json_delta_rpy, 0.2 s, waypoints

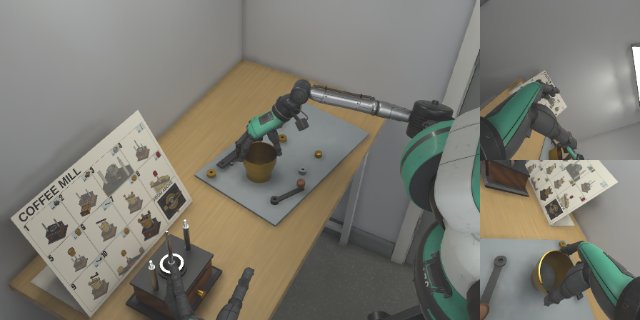R 403 -561 88, 0 -1 -100, 99 17 0, 96, tips 15 -7 124, 24 104 125, 6 102 126, -10 40 64, -21 39 57. L 498 56 396, -4 -98 17, -99 6 12, 96, tips 15 12 123, 21 -106 124, 4 -106 125, -13 -107 122, -28 -104 102. Base. Camera 448 534 1096, 1 -73 -69, -100 -1 0

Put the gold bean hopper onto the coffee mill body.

{"right": {"position": {"x": 0.2, "y": 0.1, "z": -0.5}, "grip": 0.83, "thumb": {"thumb_x": 0.9, "thumb_y": 21.8, "thumb_z": 2.7}, "index": {"index_x": -1.0, "index_y": -15.0, "index_z": 3.0}, "middle": {"middle_x": 0.1, "middle_y": -12.8, "middle_z": -0.2}, "ring": {"ring_x": 0.0, "ring_y": 0.0, "ring_z": -3.0}, "little": {"little_x": 1.0, "little_y": 1.0, "little_z": -2.0}}, "left": {"position": {"x": 0.2, "y": 0.0, "z": -0.2}}, "base": {"forward": -0.1, "left": 0.1, "turn_left": 0.0}}
